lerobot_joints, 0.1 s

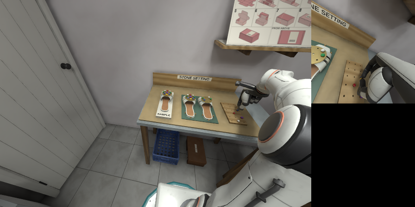R joints 30 11 92 -6 47 -22, 637 -287 903, 0 0 -100, 92 -39 0, 0, tips 24 51 155, 26 78 157, 9 63 91, -14 60 82, -31 58 74. Torso joints 287. Base. Camera 25 170 1364, 76 14 -64, 18 -98 0
{"j1.pos": 29.7, "j2.pos": 10.5, "j3.pos": 92.4, "j4.pos": -5.8, "j5.pos": 46.8, "j6.pos": -22.3, "grip.pos": 0, "thumb_x.pos": 24.5, "thumb_y.pos": 50.9, "thumb_z.pos": 154.6, "index_x.pos": 26.1, "index_y.pos": 77.5, "index_z.pos": 157.0, "middle_x.pos": 9.4, "middle_y.pos": 63.5, "middle_z.pos": 91.0, "ring_x.pos": -13.8, "ring_y.pos": 59.7, "ring_z.pos": 81.6, "little_x.pos": -31.0, "little_y.pos": 58.3, "little_z.pos": 74.2, "t1.pos": 287.3, "forward.pos": 0.0, "left.pos": 0.0, "turn_left.pos": 0.0}

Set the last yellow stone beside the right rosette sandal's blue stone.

{"j1.pos": 24.7, "j2.pos": 8.2, "j3.pos": 92.9, "j4.pos": -11.1, "j5.pos": 48.8, "j6.pos": -15.3, "grip.pos": 0, "thumb_x.pos": 24.6, "thumb_y.pos": 54.6, "thumb_z.pos": 152.9, "index_x.pos": 27.2, "index_y.pos": 74.2, "index_z.pos": 154.8, "middle_x.pos": 9.4, "middle_y.pos": 63.6, "middle_z.pos": 91.1, "ring_x.pos": -13.9, "ring_y.pos": 59.9, "ring_z.pos": 81.3, "little_x.pos": -30.5, "little_y.pos": 58.3, "little_z.pos": 74.1, "t1.pos": 287.3, "forward.pos": 0.0, "left.pos": 0.0, "turn_left.pos": 0.0}
